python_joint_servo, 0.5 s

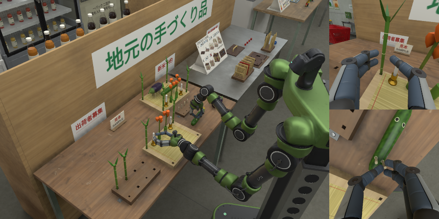R joints 37 8 112 22 -96 131, 444 -477 72, -12 -13 -98, -95 -27 15, 0, tips 0 -9 145, 12 10 147, -12 5 145. L joints -36 12 82 60 -13 33, 669 -144 152, 99 -11 -6, -11 -99 2, 24, tips 0 21 146, 12 -20 146, -12 -20 147. Torso joints 593. Base. Camera 466 1050 1372, 10 -76 -64, -99 -16 3
right.servo_j([0.651, 0.136, 1.949, 0.385, -1.670, 2.293])
right.gripper.move(0.000)
right.move_thumb(0.000, -0.009, 0.145)
right.move_index(0.012, 0.010, 0.147)
right.move_middle(-0.012, 0.005, 0.145)
left.servo_j([-0.621, 0.211, 1.437, 1.053, -0.221, 0.580])
left.gripper.move(0.024)
left.move_thumb(0.000, 0.021, 0.146)
left.move_index(0.012, -0.020, 0.146)
left.move_middle(-0.012, -0.020, 0.147)
torso.move(0.593)
base.move(0.000, 0.000, 0.000)

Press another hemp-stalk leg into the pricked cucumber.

right.servo_j([0.651, 0.134, 1.949, 0.385, -1.667, 2.292])
right.gripper.move(0.009)
right.move_thumb(0.000, -0.013, 0.146)
right.move_index(0.012, 0.013, 0.147)
right.move_middle(-0.012, 0.012, 0.147)
left.gripper.move(0.025)
left.move_thumb(0.000, 0.022, 0.146)
left.move_middle(-0.012, -0.021, 0.147)
